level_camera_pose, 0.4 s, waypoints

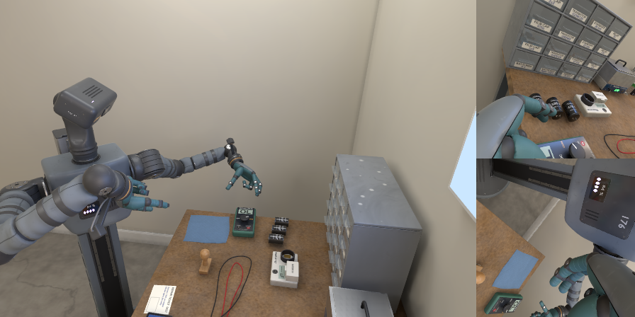R -213 487 701, 71 53 46, -70 43 58, 59, tips 15 10 125, 24 84 125, 6 84 125, -10 40 67, -21 39 60. L 21 685 1096, -23 45 -87, -97 -3 24, 96, tips 15 12 123, 23 -106 124, 6 -106 125, -10 -40 66, -21 -39 60. Camera 796, 0 45 90, 100 0 0
R447622425571553546430543558059t500500500i500500500m500500500r500500500l500500500 L505671524477545413403497524096t500500500i500500500m500500500r500500500l500500500

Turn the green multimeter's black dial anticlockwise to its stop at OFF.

R451627427568553551430526566059i500501500m500501500r500500499l500500499 L507677521492550414400500509096i499500500r500501501
